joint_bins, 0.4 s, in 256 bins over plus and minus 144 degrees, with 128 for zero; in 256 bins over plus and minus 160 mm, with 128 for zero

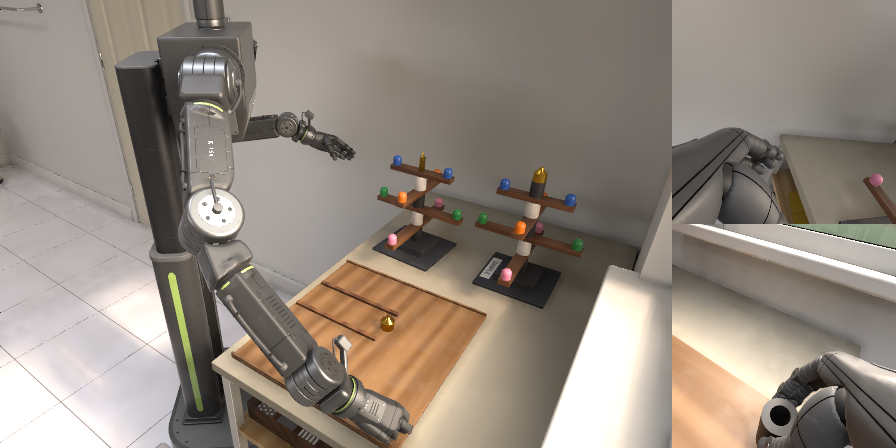R joints -1 59 -22 42 145 -32 -49, 382 -605 38, 22 40 -89, 87 -49 0, 26, tips 13 18 105, 20 56 106, 5 57 105, -8 34 55, -18 33 49. L joints -40 14 13 134 21 -36 76, 370 258 201, 61 -61 -51, -63 -76 15, 81, tips 13 10 103, 18 -89 104, 3 -90 105, -11 -90 102, -24 -88 86. Torso joints 877. Base. Camera 257 -1151 742, 5 87 -49, 100 -6 -1

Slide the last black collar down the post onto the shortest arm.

127 128 128 129 128 129 128 29 129 138 125 127 125 127 128 125 127 128 128 127 129 128 126 128 128 128 128 128 128 128 255 128 128 128 128 128 128 128 128 128 128 128 128 128 128 128 128 128 128 128
